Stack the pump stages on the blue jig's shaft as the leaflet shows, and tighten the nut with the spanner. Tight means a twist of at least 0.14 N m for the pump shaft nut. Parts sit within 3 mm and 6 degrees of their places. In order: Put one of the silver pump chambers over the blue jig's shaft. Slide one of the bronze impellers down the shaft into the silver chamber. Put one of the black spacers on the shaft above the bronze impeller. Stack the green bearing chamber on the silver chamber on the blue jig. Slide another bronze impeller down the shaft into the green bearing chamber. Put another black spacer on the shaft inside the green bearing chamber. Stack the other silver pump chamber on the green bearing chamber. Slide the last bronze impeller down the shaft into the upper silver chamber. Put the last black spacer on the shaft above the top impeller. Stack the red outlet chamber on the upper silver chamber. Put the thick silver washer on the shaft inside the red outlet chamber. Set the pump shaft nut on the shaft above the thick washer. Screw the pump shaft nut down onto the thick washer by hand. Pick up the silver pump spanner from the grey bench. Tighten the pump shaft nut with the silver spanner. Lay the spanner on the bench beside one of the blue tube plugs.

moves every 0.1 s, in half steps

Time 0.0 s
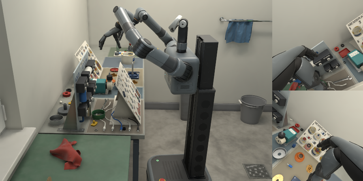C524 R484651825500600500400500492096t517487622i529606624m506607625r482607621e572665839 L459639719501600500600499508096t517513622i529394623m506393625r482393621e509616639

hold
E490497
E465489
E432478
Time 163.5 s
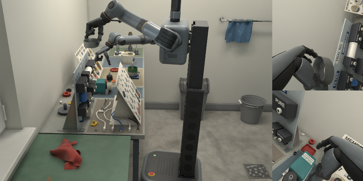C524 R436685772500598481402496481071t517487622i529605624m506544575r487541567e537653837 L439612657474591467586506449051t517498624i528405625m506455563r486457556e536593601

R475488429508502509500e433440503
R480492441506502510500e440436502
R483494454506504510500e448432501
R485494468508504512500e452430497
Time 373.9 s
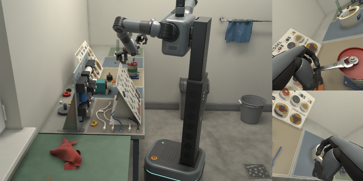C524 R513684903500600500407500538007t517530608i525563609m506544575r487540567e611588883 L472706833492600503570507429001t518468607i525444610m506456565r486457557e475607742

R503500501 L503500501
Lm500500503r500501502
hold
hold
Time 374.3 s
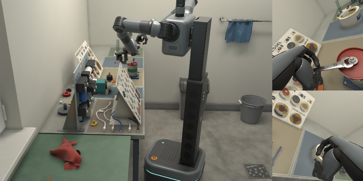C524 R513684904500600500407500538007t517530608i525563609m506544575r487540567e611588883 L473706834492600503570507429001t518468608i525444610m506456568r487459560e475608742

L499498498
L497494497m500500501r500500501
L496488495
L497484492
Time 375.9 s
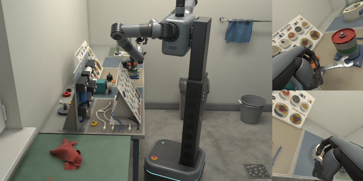C524 R513684903500600500407500538007t517530608i525563609m506544575r487540567e611588883 L487715808499600510582506443001t519468608i525444610m506456569r487459561e472614724

L512564492503494497500e505552509
L511562494503496497500t500497498r500500501
L508558497
L504552499
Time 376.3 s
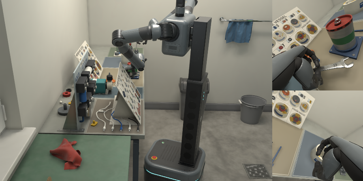C524 R513684903500600500407500538007t517530608i525563609m506544575r487540567e611588883 L489728807501599511583506445002t518468607i525444610m506456569r487459562e473626726

L500542500e507528508
L499532498t500495499i500505498
L500522500
L500510500
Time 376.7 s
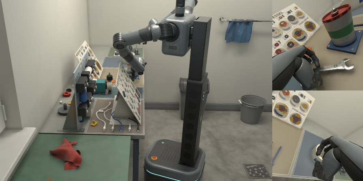C524 R513684903500600500407500538007t517530608i525563609m506544575r487540567e611588883 L489734807501599511583506445001t518468608i525445610m506456569r487459562e474631727

Li500505497
hold
Lt501495498
L500500500
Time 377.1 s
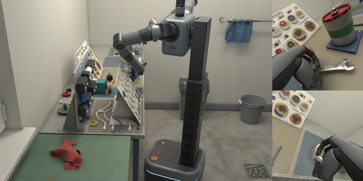C524 R513684903500600500407500538007t517530608i525563609m506544575r487540567e611588883 L489735807501599511583506445001t517468608i525445610m506456569r487459562e474631727

L500502500
L500506500
L500510500
L500510500
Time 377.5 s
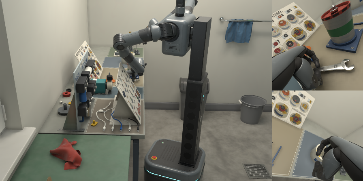C524 R513684903500600500407500538007t517530608i525563609m506544575r487540567e611588883 L489736807501599511583506445001t517468608i525445610m506456569r487459562e475633727

L500510500
L500510500
L500510500
L499510498
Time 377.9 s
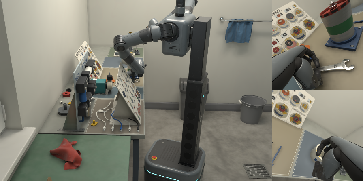C524 R513684903500600500407500538007t517530608i525563609m506544575r487540567e611588883 L489739807501599511583506445001t517468608i525445610m506456569r487459562e475634727

L499510498
L500510500e503504508
L500512500e503504509
L500510500e503508503
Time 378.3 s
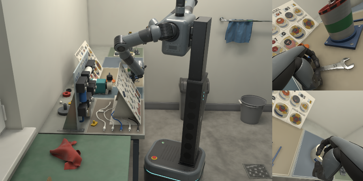C524 R513683903500600500407500538007t517530608i525563609m506544575r487540567e611588883 L489741807501599512583506445001t517468607i525445610m506456569r487459562e476635728

R500500500 L500498500
L499498498
hold
hold
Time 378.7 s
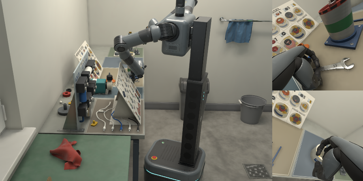C524 R513684903500600500407500538007t517530608i525563609m506544575r487540567e611588883 L489740807501599511583506445001t517468608i525444610m506456569r487459562e476636728

hold
hold
Lt501496499i500504498
Lt500499499i500501499
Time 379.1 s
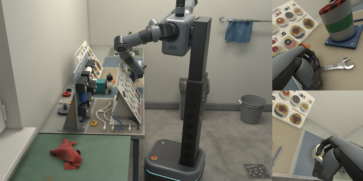C524 R513684903500600500407500538007t517530608i525563609m506544575r487540567e611588883 L489740807501599511583506445001t517468608i525444610m506456569r487459562e476636728

Lt500501500i500499500
Lt500502500
Lt500503500i500498500
Lt500503500i500497500
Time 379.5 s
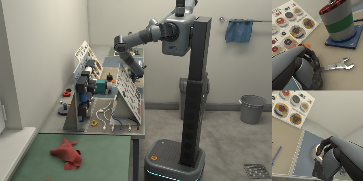C524 R513684903500600500407500538007t517530608i525563609m506544575r487540567e611588883 L489740807501599511583506445004t517470608i525443610m506456569r487459562e476636728

Lt500506500i501492499m500500502r500500501
Li501491499m500500504r500501503
Lt500502500m500500504r500501504
Li500497500m500500504
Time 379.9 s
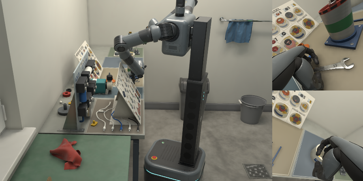C524 R513684903500600500407500538007t517530608i525563609m506544575r487540567e611588883 L489740807501599511583506445013t517474608i526434609m506456573r487460565e476636728

Lr500500502
hold
Lr500500501
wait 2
L502492499
L502480499
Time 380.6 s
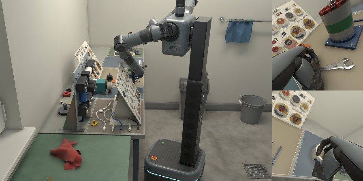C524 R513684903500600500407500538007t517530608i525563609m506544575r487540567e611588883 L489739807501599511583506445012t517474607i526434609m506456574r487460567e476635728

L500464500
L500448500e488458496
L501428496e486446490
L499414490e486438477
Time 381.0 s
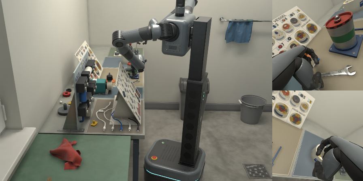C524 R513684903500600500407500538007t517530608i525563609m506544575r487540567e611588883 L489726807501599511583506445012t517474607i526434609m506456574r487460567e473627726

L499408484e487430469
L498406477e491430463
L498412475e494432460
L498422475e503438465
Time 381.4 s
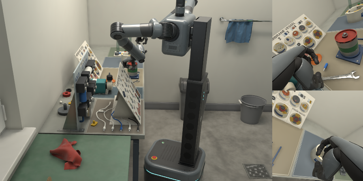C524 R513683903500600500407500538007t517530608i525563609m506544575r487540567e611588883 L489709802501599511583506445012t517474607i526434609m506456575r487460567e471612717

L498444482e503454472
L498466488e504474480
L496482495e503486490
hold
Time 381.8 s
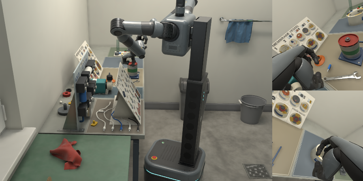C524 R513684903500600500407500538007t517530608i525563609m506544575r487540567e611588883 L488700799501599511583506445012t517474607i526434609m506456575r487460567e472605713

hold
hold
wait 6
L502500499
hold
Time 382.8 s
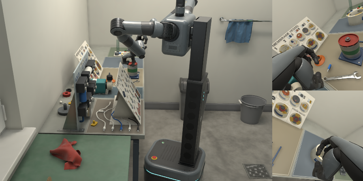C524 R513684903500600500407500538007t517530608i525563609m506544575r487540567e611588883 L488700799501599511583506445012t517474607i526434609m506456575r487460567e472605713

hold
hold
hold
hold
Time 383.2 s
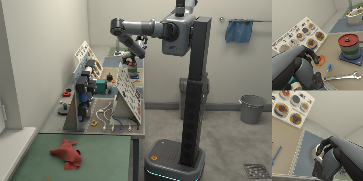C524 R513684903500600500407500538007t517530608i525563609m506544575r487540567e611588883 L488700799501599511583506445012t517474607i526434609m506456575r487460567e472605713

done
